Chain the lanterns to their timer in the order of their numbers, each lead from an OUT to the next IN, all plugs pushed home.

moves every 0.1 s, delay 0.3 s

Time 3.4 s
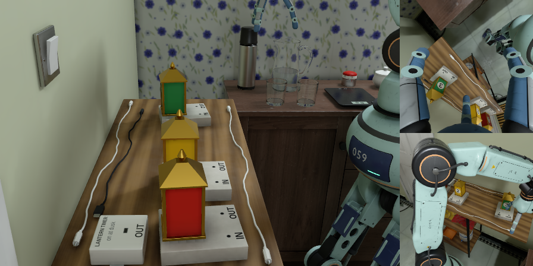C523 R554550584499600500544500410142t500418647i571541647m429541647e614463525

hold
B501501499
B503504497
B505508494
B508512490
B511516487
B514520484
B516524481
B518527478
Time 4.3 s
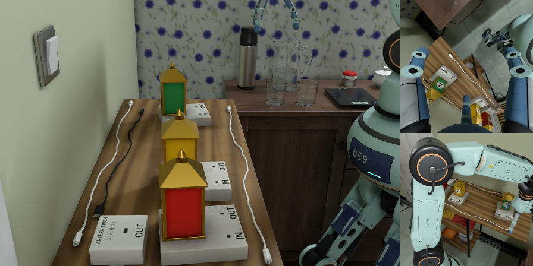C523 R555550581499600500542500409142t500418647i571541647m429541647e614463522

B520529476
B521531474
B523533473
B524535472
B525537470
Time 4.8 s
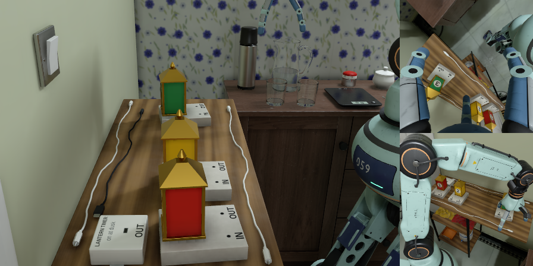C523 R558550571499600500535500406142t500418647i571541647m429541647e612463508

B526537469
B526537469
B526537469
B526537470
B525536470
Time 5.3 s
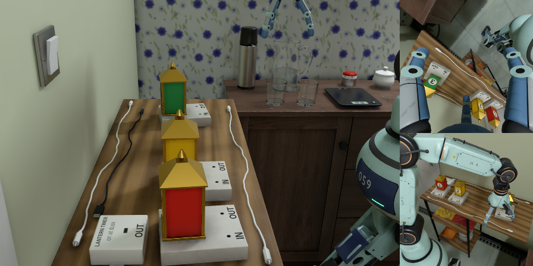C523 R560550556499600500525500403142t500418647i571541647m429541647e607463487

B524534472
B522532474
B521531475
B519528477
B517525479
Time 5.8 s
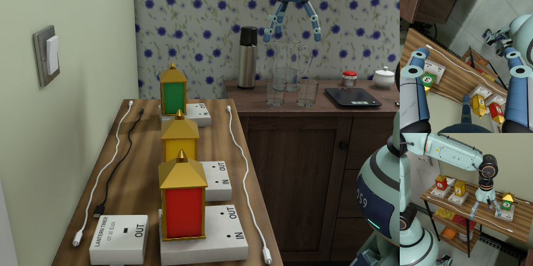C523 R561550540499600500513500401142t500418647i571541647m429541647e600463467

B515522482
B513519485
B511516487
B508511490
B505507494
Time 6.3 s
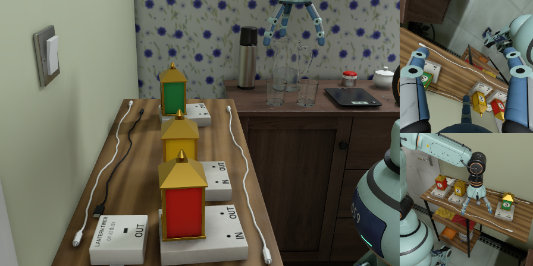C523 R560550529499600500505500400142t500418647i571541647m429541647e593463452

hold
hold
hold
hold
hold
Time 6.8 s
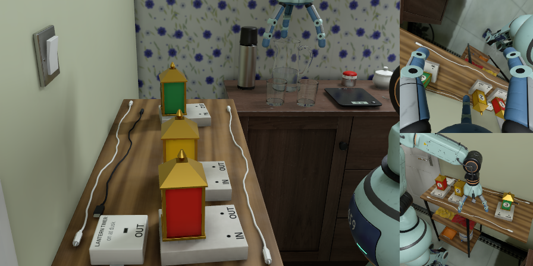C523 R560550524499600500502500400142t500418647i571541647m429541647e590463447

hold
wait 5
Rt500509504i496498502m504498502
Rt500540510i480490508m519489508
Rt500572506i458480510m540477510
Rt500591487i448475506m550471506
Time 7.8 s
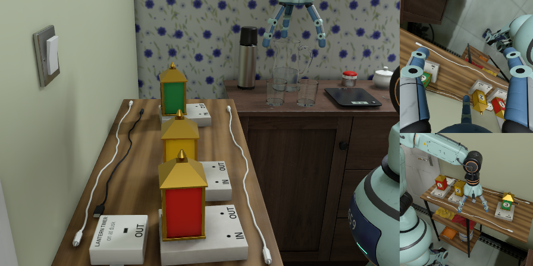C523 R560550524499600500502500400142t500418647i571541647m429541647e590463447

Rt500576474i463482502m535479502
hold
hold
Rt500502498i497498498m504498499
Rt500488509i493494490m507496490
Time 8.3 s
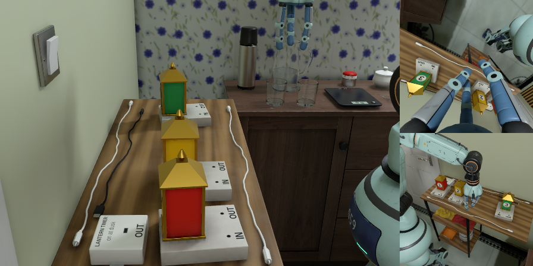C523 R560550524499600500502500400032t500515644i523518657m475514657e590463447

Rt500478513i496494472m508496473
Rt500477511i501497459m500501458
Rt500481507i507501467m494504463
Rt500484507m496505480
Rt500490504i502502490m498503491
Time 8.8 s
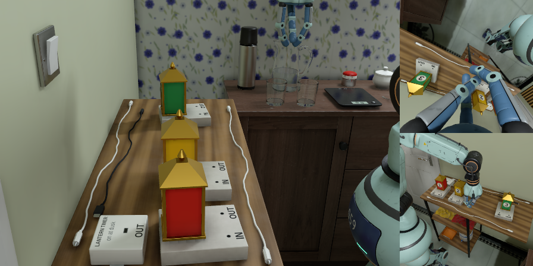C523 R560550524499600500502500400013t500521640i508508645m490505645e590463447

Rt500494502i502502495m498501497
Rt500496501
R493496493
R483491484
R470488473500502500500
